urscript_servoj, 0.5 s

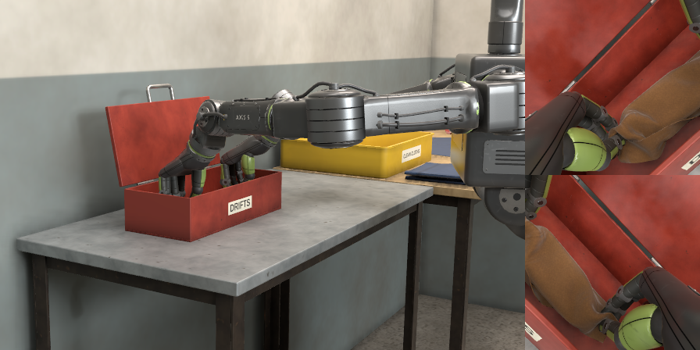R joints 72 25 -74 96 -141 90 -106, 560 -79 37, 0 0 -100, 99 -17 -1, 0, tips 17 40 124, 21 55 126, 8 52 125, -12 47 122, -28 49 109. L joints 86 28 -92 72 80 -50 14, 632 95 37, -1 0 -100, -83 55 1, 0, tips 23 -51 121, 22 -64 127, 5 -42 121, -12 -48 122, -28 -50 110. Torso joints 320. Base. Camera 280 1573 383, 13 -98 -18, -99 -14 1
servoj([1.2557, 0.4403, -1.2932, 1.6747, -2.4662, 1.5642, -1.8476]) # right
rq_move(255) # right
set_thumb([0.017, 0.040, 0.124]) # right
set_index([0.021, 0.055, 0.126]) # right
set_middle([0.008, 0.052, 0.125]) # right
set_ring([-0.012, 0.047, 0.122]) # right
set_little([-0.028, 0.049, 0.109]) # right
servoj([1.5083, 0.4924, -1.6080, 1.2556, 1.3987, -0.8665, 0.2393]) # left
rq_move(255) # left
set_thumb([0.023, -0.051, 0.121]) # left
set_index([0.022, -0.064, 0.127]) # left
set_middle([0.005, -0.042, 0.121]) # left
set_ring([-0.012, -0.048, 0.122]) # left
set_little([-0.028, -0.050, 0.110]) # left
set_torso([0.320])
set_base([0.000, 0.000, 0.0000])

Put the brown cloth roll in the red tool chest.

servoj([1.2484, 0.4410, -1.2993, 1.6676, -2.4725, 1.5524, -1.8474]) # right
set_thumb([0.020, 0.075, 0.103]) # right
set_index([0.020, 0.034, 0.115]) # right
set_middle([0.005, 0.042, 0.119]) # right
set_ring([-0.013, 0.050, 0.122]) # right
set_little([-0.029, 0.051, 0.109]) # right
servoj([1.4979, 0.4873, -1.6081, 1.2451, 1.3953, -0.8595, 0.2339]) # left
set_thumb([0.021, -0.076, 0.104]) # left
set_index([0.020, -0.038, 0.116]) # left
set_middle([0.005, -0.041, 0.120]) # left
set_ring([-0.013, -0.051, 0.122]) # left
set_little([-0.028, -0.053, 0.110]) # left
set_base([0.000, 0.000, -0.0004])
